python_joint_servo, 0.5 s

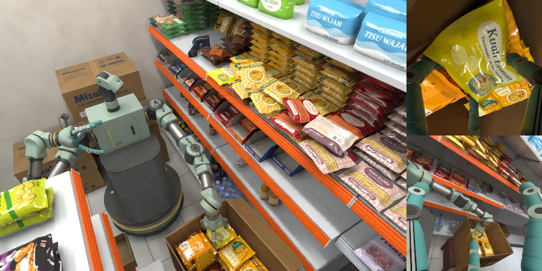R joints 70 41 6 143 -96 87 -85, 282 -113 1045, 26 96 -7, 97 -26 3, 142, tips 0 -82 147, 71 41 147, -71 41 147. L joints 78 12 -83 31 -130 94 80, 681 208 532, 5 1 -100, 1 100 1, 101, tips 0 63 147, 48 -28 147, -48 -28 147. Torso joints 67. Camera 1256 -80 1764, -67 32 -67, 48 88 -7
right.servo_j([1.229, 0.710, 0.105, 2.493, -1.676, 1.512, -1.479])
right.gripper.move(0.142)
right.move_thumb(0.000, -0.082, 0.147)
right.move_index(0.071, 0.041, 0.147)
right.move_middle(-0.071, 0.041, 0.147)
left.servo_j([1.353, 0.218, -1.451, 0.545, -2.263, 1.644, 1.402])
left.gripper.move(0.101)
left.move_thumb(0.000, 0.063, 0.147)
left.move_index(0.048, -0.028, 0.147)
left.move_middle(-0.048, -0.028, 0.147)
torso.move(0.067)

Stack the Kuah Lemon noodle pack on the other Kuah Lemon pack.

left.gripper.move(0.062)
left.move_thumb(0.000, 0.051, 0.147)
left.move_index(0.034, -0.019, 0.146)
left.move_middle(-0.035, -0.021, 0.146)
